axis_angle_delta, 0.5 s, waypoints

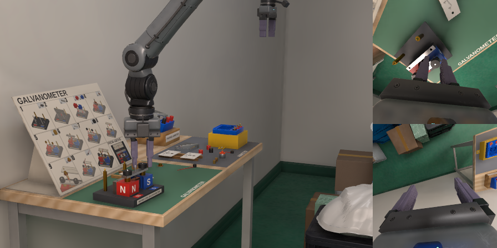R 392 -525 427, 0 0 -100, 0 100 0, 94. L 312 576 91, 0 0 -100, -77 -64 0, 30. Base. Camera -483 1720 452, 49 -85 -18, -87 -50 1

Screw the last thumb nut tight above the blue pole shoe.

left position: -0.1 0.0 0.0; rotation: 0.00 0.00 1.00 42.2
base: 0.0 0.0 0.0
